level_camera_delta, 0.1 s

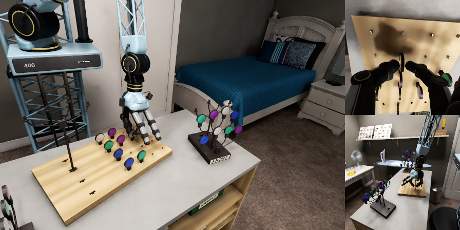R -127 496 687, -4 99 -16, 75 -8 -66, 11, tips 0 -18 176, 30 124 157, 0 16 178, -30 124 157. Base. Camera 573, 5 51 86, 100 -9 0

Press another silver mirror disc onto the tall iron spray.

R500500500500500500491t500505500i500500500m500495500r500500500 B500500500
